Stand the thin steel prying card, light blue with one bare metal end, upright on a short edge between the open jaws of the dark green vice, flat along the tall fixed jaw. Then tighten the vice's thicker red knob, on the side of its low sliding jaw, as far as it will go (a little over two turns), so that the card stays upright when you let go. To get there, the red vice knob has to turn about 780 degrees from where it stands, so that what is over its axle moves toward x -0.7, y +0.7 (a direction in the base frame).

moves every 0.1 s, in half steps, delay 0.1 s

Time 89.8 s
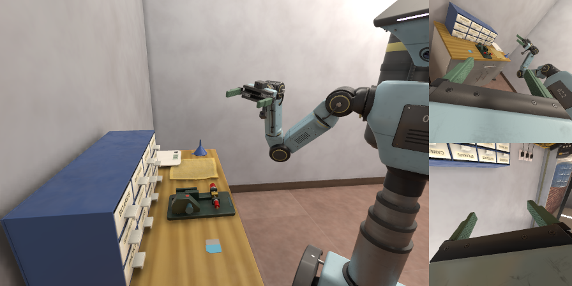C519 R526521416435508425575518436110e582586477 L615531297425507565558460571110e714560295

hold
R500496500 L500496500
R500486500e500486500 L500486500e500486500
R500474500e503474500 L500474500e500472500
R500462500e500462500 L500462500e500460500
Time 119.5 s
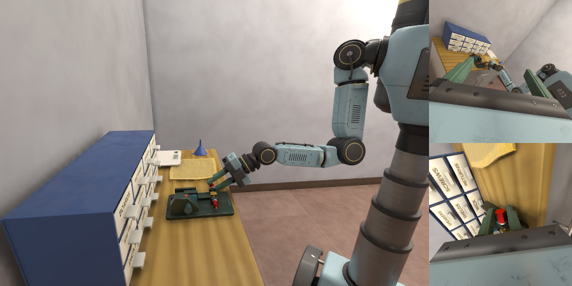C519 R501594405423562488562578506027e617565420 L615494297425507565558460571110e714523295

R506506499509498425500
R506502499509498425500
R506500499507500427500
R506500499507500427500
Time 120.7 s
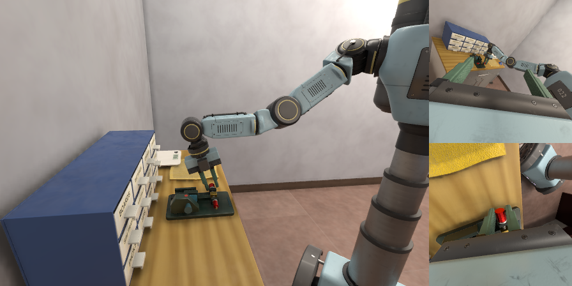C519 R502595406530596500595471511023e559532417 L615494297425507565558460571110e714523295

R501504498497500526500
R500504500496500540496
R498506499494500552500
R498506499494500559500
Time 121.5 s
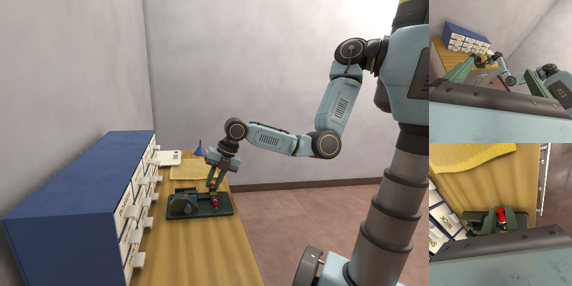C519 R501594405451587491586550510020e601561414 L615494297425507566558460571110e714523295

R499504502492502571500
R500504503492502568500
R500504503493502561500
R502504504494502549500
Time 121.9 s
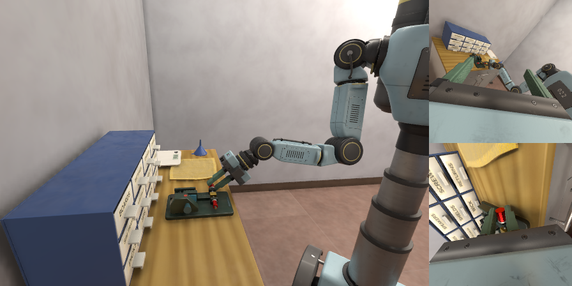C519 R500593405415551487550586505020e621566421 L615494297425507566558460571110e714523295

R502504504495502535500
R502504504497502520510
R503504505499502504507
R505506504501500496500
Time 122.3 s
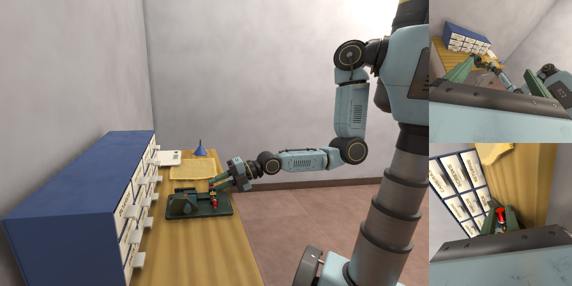C519 R500593405407534486534594503028e625566423 L615494297425507566558460571110e714523295

R502504501499500494500
R502504501
hold
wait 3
R501504498502500484500
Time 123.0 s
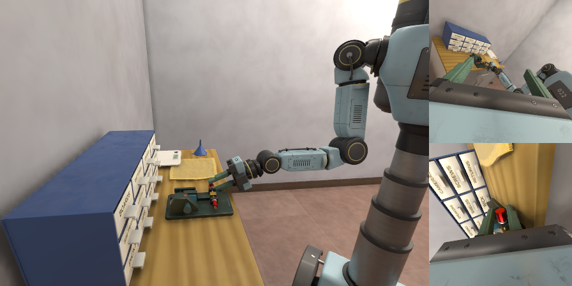C519 R501593405408536486536593503027e625566423 L615494297425507565558460571110e714523295

R501504498505498465500
R501506498507498447500e453496483
R503506500507500434500
R504504498507500427500
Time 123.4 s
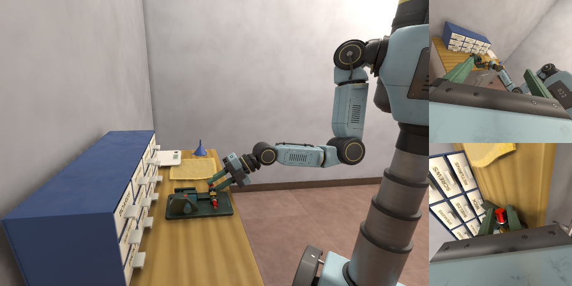C519 R501594405422562487561579507027e615565419 L615494297425507565558460571110e714523295

R504502498507498427500
R506502499509498425500
R506500499509498425500
R506498499509500425500
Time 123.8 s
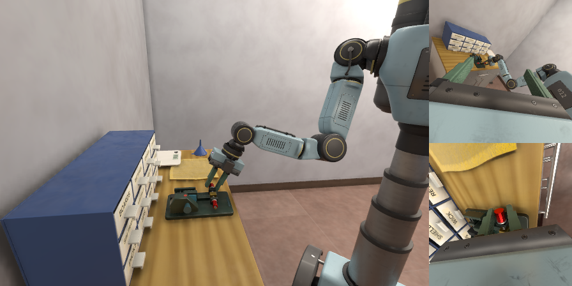C519 R501595405466594492593535511027e590556413 L615494297425507565558460571110e714523295

R506498499509500428500
R506498499507498437500
R504498501506498448500
R503500500504500463500
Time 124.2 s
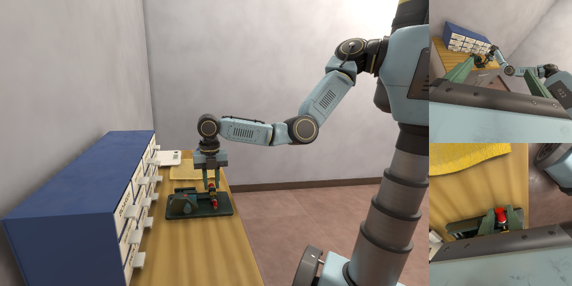C519 R502595405515599498598486511027e566539414 L615494297425507565558460571110e714523295

R504500498503500474496
R504500498
R503500500499500502496
R501502498498500519500
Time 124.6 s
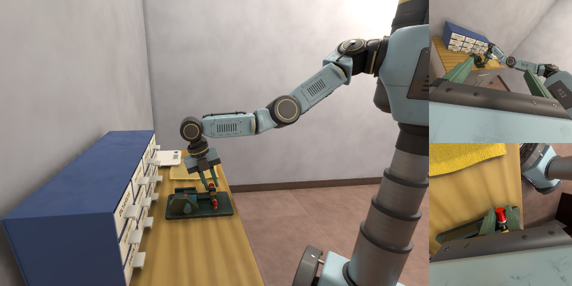C519 R502595405530595500595470511020e560532416 L615494297425507565558460571110e714523295

R500504500496500530496
R500504500495500545500
R498504499495500555500
R498506499494500562500
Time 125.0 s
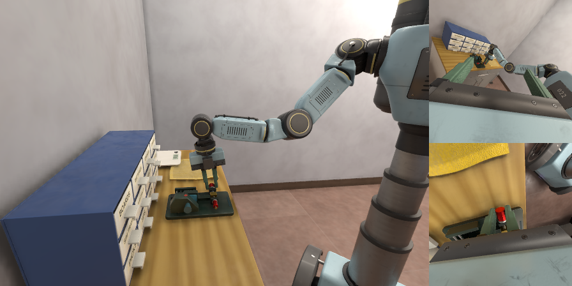C519 R502594405509600497599491511020e571544413 L615494297425507566558460571110e714523295

R498506499492500568500
R499506502492500571500
R499506502492500571500e624554527
R499504502492502571500
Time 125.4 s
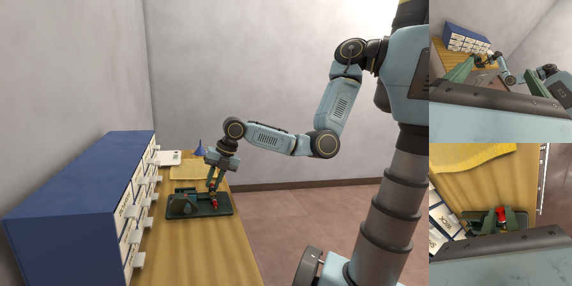C519 R501594405454588491588547510020e603562415 L615494297425507566558460571110e714523295

R499504502491502572500
R500504503492502568500
R500502503492502558500
R502502504495502545500
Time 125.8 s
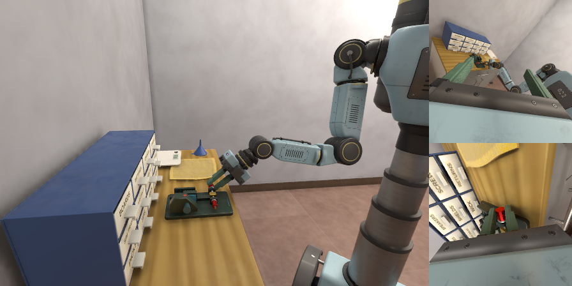C519 R500593405416552487552585506020e622566422 L615494297425507566558460571110e714523295

R502502504496500530500
R502502504498500516510
R502504504499500502507
R502504501500500487500
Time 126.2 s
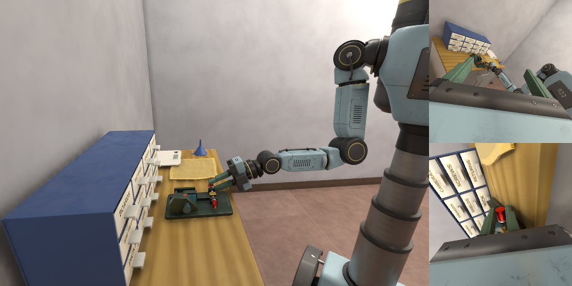C519 R501593405407535486534594504028e625567424 L615494297425507566558460571110e714523295

R501504498503500474500
R501504498505500458500
R501504498508500442500
R501504498508498432500e416486471
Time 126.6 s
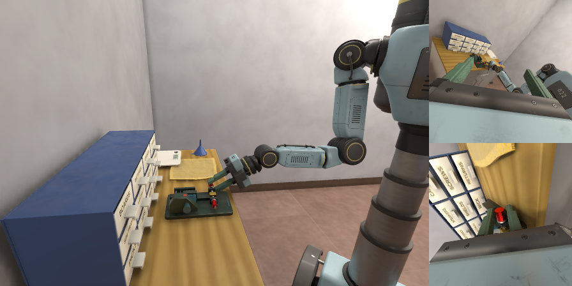C519 R501594405418556487555583506027e618565419 L615494297425507565558460571110e714523295

R503504500507498427500
R506504499509500425500
R507502498509500425500
R506500499509498425500
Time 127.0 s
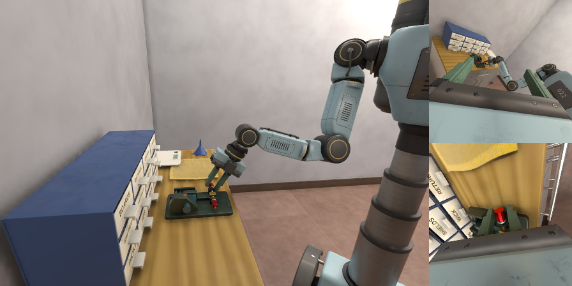C519 R501595405452587491587549510027e601561415 L615494297425507565558460571110e714523295

R506500499509498425500
R506498499508500429500
R506498499506500441500
R506498499505500453500
